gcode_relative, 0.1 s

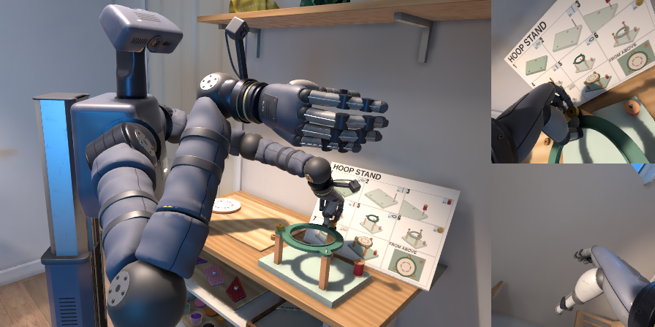R 428 -470 555, 99 -13 0, -13 -99 -7, 96, tips 15 -12 123, 21 106 124, 4 106 125, -13 107 122, -28 104 102. L 612 70 132, 0 0 -100, -69 -73 0, 12, tips 17 -27 106, 18 -64 108, 7 -44 74, -10 -40 66, -21 -40 59. Base. Camera 227 -932 600, 11 96 -26, 99 -10 4

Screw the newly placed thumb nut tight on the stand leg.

T2 G91 G1 X0.6 Y0.2 Z0.2 A0.0 B0.0 C-8.3 S0.0
T2 M100 (thumb) 0.0 -3.5 -0.9
T2 M100 (index) 0.1 2.7 -1.4
T2 M100 (middle) 0.0 0.0 -1.0
T2 M100 (ring) 0.0 0.0 -1.0
T2 M100 (little) 0.0 0.0 -1.0
